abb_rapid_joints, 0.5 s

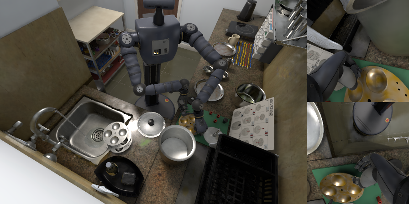R joints 52 0 -84 90 34 -92 -99, 469 94 44, 82 5 -57, -57 -4 -82, 24, tips 15 27 124, 21 66 125, 4 66 125, -12 67 122, -27 69 109. L joints 75 24 -103 75 42 -54 78, 658 117 34, 0 0 -100, -100 -8 0, 0, tips 21 -44 80, 17 -46 124, 6 -44 75, -10 -40 66, -22 -39 60. Torso joints 770. Base. Camera 1012 -303 1028, -56 16 -81, 26 96 1
T_ROB_R: MoveAbsJ [51.7,-0.1,-83.7,89.6,33.6,-92.2,-99.0], vmax, fine, tool0;
T_ROB_R: g_MoveTo 23.9;
T_ROB_R: Set_thumb [14.7,27.4,124.2];
T_ROB_R: Set_index [21.1,66.4,125.2];
T_ROB_R: Set_middle [4.1,66.2,125.3];
T_ROB_R: Set_ring [-12.0,67.3,121.5];
T_ROB_R: Set_little [-27.5,68.6,109.3];
T_ROB_L: MoveAbsJ [75.3,24.2,-103.3,74.7,41.9,-53.7,78.4], vmax, fine, tool0;
T_ROB_L: g_MoveTo 0.0;
T_ROB_L: Set_thumb [21.3,-43.8,80.3];
T_ROB_L: Set_index [17.4,-46.3,124.0];
T_ROB_L: Set_middle [6.0,-43.5,74.5];
T_ROB_L: Set_ring [-10.1,-40.0,66.3];
T_ROB_L: Set_little [-22.5,-38.9,59.8];
Set_torso [770.2];
Set_base [0.0,0.0,0.0];

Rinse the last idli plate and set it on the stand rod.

T_ROB_R: MoveAbsJ [52.6,-0.5,-83.0,86.7,34.4,-90.7,-100.9], vmax, fine, tool0;
T_ROB_R: g_MoveTo 24.2;
T_ROB_R: Set_thumb [14.8,27.8,124.2];
T_ROB_R: Set_index [21.1,66.5,125.2];
T_ROB_R: Set_middle [4.1,66.2,125.2];
T_ROB_R: Set_little [-27.4,68.5,109.4];
T_ROB_L: MoveAbsJ [75.2,24.2,-103.4,74.6,41.9,-53.7,78.4], vmax, fine, tool0;
T_ROB_L: Set_thumb [21.3,-44.0,80.4];
T_ROB_L: Set_index [16.4,-52.5,126.0];
T_ROB_L: Set_middle [5.8,-44.0,74.0];
T_ROB_L: Set_ring [-10.1,-40.0,66.2];
T_ROB_L: Set_little [-22.1,-38.9,60.2];
Set_base [-0.1,0.0,0.0];
